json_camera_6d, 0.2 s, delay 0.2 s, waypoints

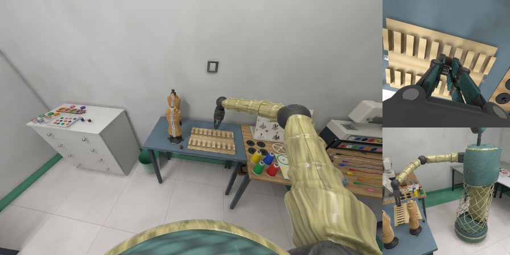R 223 -23 1117, -4 72 70, 97 18 -13, 15. Base. Head -10 40. Camera 823, 0 -76 -64
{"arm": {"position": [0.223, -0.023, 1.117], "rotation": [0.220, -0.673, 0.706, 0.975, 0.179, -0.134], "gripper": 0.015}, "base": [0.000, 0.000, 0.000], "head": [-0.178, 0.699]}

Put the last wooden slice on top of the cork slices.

{"arm": {"position": [0.171, -0.076, 1.045], "rotation": [0.485, -0.726, 0.487, 0.855, 0.511, -0.089], "gripper": 0.000}, "base": [0.000, 0.000, 0.000], "head": [-0.178, 0.699]}
